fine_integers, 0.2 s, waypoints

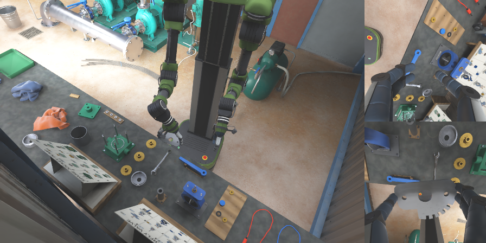R 606 -4 1104, 1 1 -100, 0 -100 -1, 113, tips 0 -64 146, 12 65 147, -12 66 147. L 540 240 1104, 34 0 -94, 92 20 33, 39, tips 0 29 145, 12 -28 146, -12 -28 147. Base. Camera 1271 313 2207, -58 -22 -79, -40 92 3
60614,-351,110419,-31356,27,-186,11260,0,-6429,14597,1151,6515,14691,-1151,6566,14718,53988,23996,110394,18041,22139,3138,3930,0,2868,14549,1152,-2776,14641,-1152,-2768,14685,0,0,0

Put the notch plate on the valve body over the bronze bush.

60596,-400,110501,-31348,27,-178,9775,0,-3380,14795,1151,3814,14991,-1152,4260,15019,53969,23930,110419,18046,22138,3156,3946,0,2883,14549,1152,-2787,14635,-1152,-2844,14678,2524,5556,-363
